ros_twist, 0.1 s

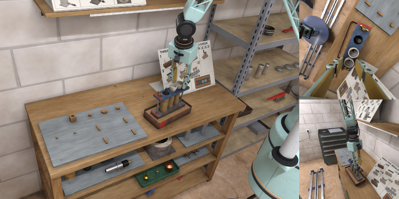R 608 198 209, 9 -20 -98, 91 42 0, 52. Camera -273 1015 947, 65 -47 -59, -51 -85 11

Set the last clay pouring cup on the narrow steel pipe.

twist: {linear: {x: -0.008, y: 0.004, z: 0.079}, angular: {x: 0.00, y: 0.00, z: 0.00}}
gripper: {position: 0.052}
